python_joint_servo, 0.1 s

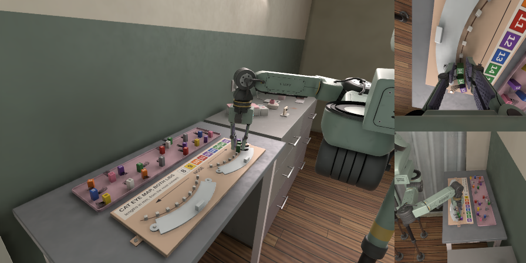R joints 91 99 -76 125 -74 96 -73, 563 -172 37, 0 0 -100, 95 32 0, 24. Torso joints 556. Base. Camera 243 509 391, 56 -74 -38, -79 -61 1
arm.servo_j([1.589, 1.732, -1.333, 2.183, -1.297, 1.670, -1.267])
arm.gripper.move(0.024)
torso.move(0.556)
base.move(0.000, 0.000, 0.000)

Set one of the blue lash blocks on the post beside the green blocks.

arm.servo_j([1.587, 1.741, -1.317, 2.175, -1.282, 1.679, -1.269])
